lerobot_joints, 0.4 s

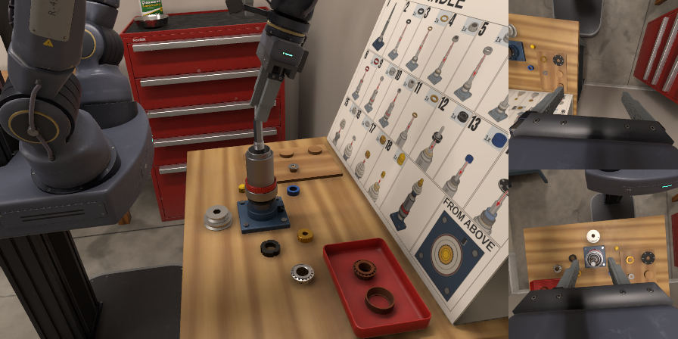R joints -1 27 6 88 -19 89 15, 418 -226 238, -36 0 -93, 1 100 0, 54. L joints -14 17 3 83 -20 86 20, 451 185 342, 0 0 -100, 0 100 0, 110. Torso joints 503. Base. Camera 337 -831 481, 9 85 -52, 99 -14 -5
{"right_j1.pos": -0.6, "right_j2.pos": 27.0, "right_j3.pos": 5.7, "right_j4.pos": 87.6, "right_j5.pos": -18.7, "right_j6.pos": 89.4, "right_j7.pos": 14.6, "right_grip.pos": 49, "left_j1.pos": -14.2, "left_j2.pos": 17.1, "left_j3.pos": 3.0, "left_j4.pos": 83.1, "left_j5.pos": -20.1, "left_j6.pos": 86.2, "left_j7.pos": 19.6, "left_grip.pos": 100, "t1.pos": 503.3, "forward.pos": 0.0, "left.pos": 0.0, "turn_left.pos": 0.0}

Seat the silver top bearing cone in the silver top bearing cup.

{"right_j1.pos": 1.8, "right_j2.pos": 22.3, "right_j3.pos": 4.9, "right_j4.pos": 83.6, "right_j5.pos": -20.1, "right_j6.pos": 92.6, "right_j7.pos": 8.7, "right_grip.pos": 49, "left_j1.pos": -14.2, "left_j2.pos": 17.1, "left_j3.pos": 3.0, "left_j4.pos": 83.0, "left_j5.pos": -20.1, "left_j6.pos": 86.3, "left_j7.pos": 19.6, "left_grip.pos": 100, "t1.pos": 503.2, "forward.pos": 0.0, "left.pos": 0.0, "turn_left.pos": 0.0}
